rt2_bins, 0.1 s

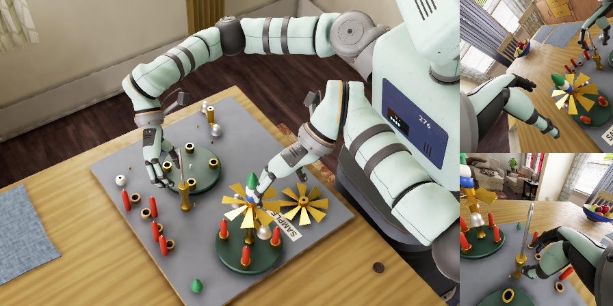R 585 -217 132, -32 38 -87, 77 64 0, 41, tips 12 13 104, 20 66 105, 5 66 105. L 467 15 273, 0 0 -100, -100 0 0, 81, tips 13 10 103, 18 -89 104, 3 -90 105. Camera 827 469 1049, -32 -56 -76, -87 49 0

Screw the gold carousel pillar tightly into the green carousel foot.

0 126 131 122 128 128 128 154 128 130 128 128 126 128 128 126 128 128 128 128 128 128 128 0 128 128 128 128 128 128 128 128 128
